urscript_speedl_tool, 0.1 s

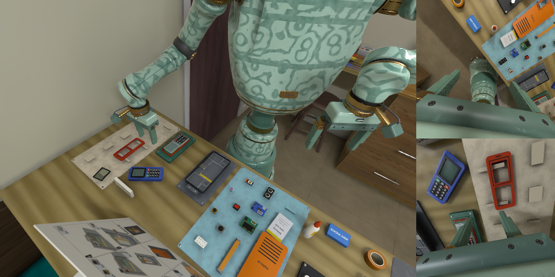R -185 600 561, 8 100 -5, -81 9 58, 59. L 352 396 377, 0 100 0, -100 0 -3, 110. Base. Camera 1483, 5 72 69, 100 -7 0

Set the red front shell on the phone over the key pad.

speedl(in_tool([0.138, 0.117, -0.012, 0.17, 0.04, -0.01]), a=5) # right
rq_move(118) # right
speedl(in_tool([0.000, 0.000, 0.000, 0.00, 0.00, 0.00]), a=5) # left
rq_move(0) # left
set_base([0.000, 0.000, 0.00])
